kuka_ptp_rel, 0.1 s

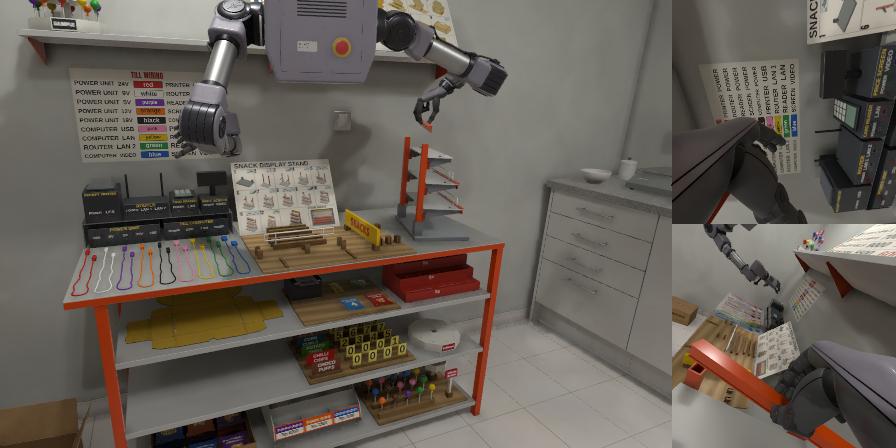R joints 12 68 97 111 -91 -69, 418 -456 444, 1 10 -99, 15 98 10, 13, tips 15 32 124, 22 60 126, 5 60 125, -12 43 56, -28 40 51. L joints -48 11 128 -70 -54 31, 235 435 354, 5 86 -51, -98 -6 -21, 96, tips 15 12 123, 26 -105 124, 5 -106 125, -16 -106 122, -40 -102 103. Torso joints 717. Base. Camera -1280 110 555, 95 -13 -29, -12 -99 2

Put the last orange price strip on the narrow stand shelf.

R: PTP_REL {A1 -0.20, A2 0.19, A3 0.06, A4 0.16, A5 0.16, A6 -0.06}
R: GRIP(0.0)
L: PTP_REL {A1 -0.13, A2 -0.03, A3 0.01, A4 -0.08, A5 0.03, A6 0.09}
SET_base({forward 4.5, left -17.6, turn_left -0.09})
